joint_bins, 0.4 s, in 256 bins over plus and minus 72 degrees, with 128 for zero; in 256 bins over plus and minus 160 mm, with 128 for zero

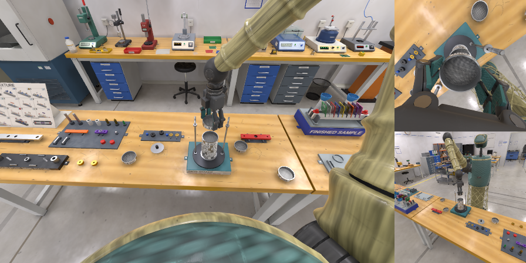R joints 150 22 15 122 -42 -41 112, 618 -221 307, -1 0 -100, -96 -27 1, 80. Torso joints 712. Base. Head -15 46. Camera 128 -22 781, 67 -18 -72, -26 -97 0

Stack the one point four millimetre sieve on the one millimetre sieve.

120 125 125 129 123 139 132 156 129 128 128 128 128 128
